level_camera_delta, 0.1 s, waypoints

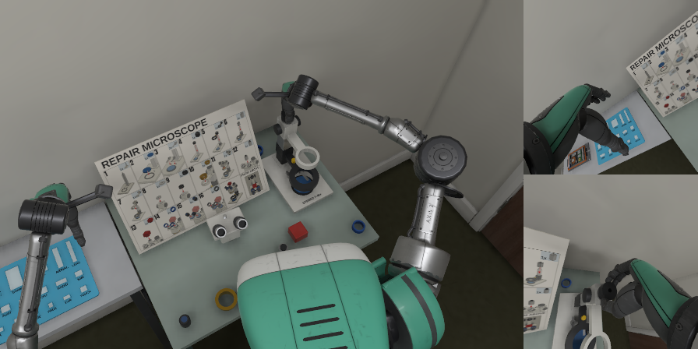R 90 991 837, 0 100 -1, -2 1 100, 31, tips 16 25 124, 24 71 125, 6 71 125, -10 41 57, -21 41 52. L -380 888 458, 0 100 0, 48 0 -88, 96, tips 15 12 123, 21 -106 124, 4 -106 125, -13 -107 122, -28 -104 102. Base. Camera 1229, 2 84 54, 100 -2 0

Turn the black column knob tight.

R501500501500574499485t500503500i500497499m500497500r500501499l500500500 L500500500 B500500500
